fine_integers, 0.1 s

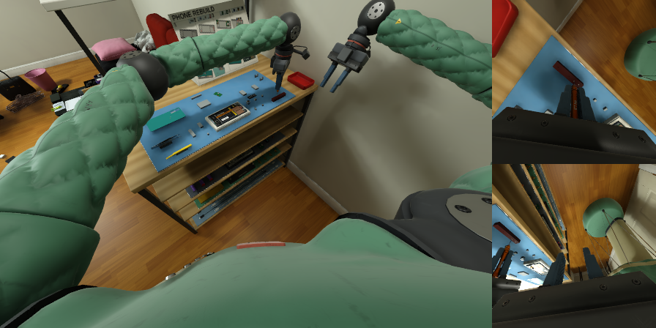R 614 -455 157, -20 46 -86, -91 -41 0, 34. L 785 -336 78, 0 -1 -100, -81 58 0, 12. Base. Camera 131 -25 505, 54 -13 -83, -24 -97 0
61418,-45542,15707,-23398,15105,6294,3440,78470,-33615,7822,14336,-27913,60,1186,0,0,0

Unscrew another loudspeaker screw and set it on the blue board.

61447,-45547,15679,-23397,15106,6296,3440,78491,-33624,7745,14336,-27913,64,24,5,-5,1
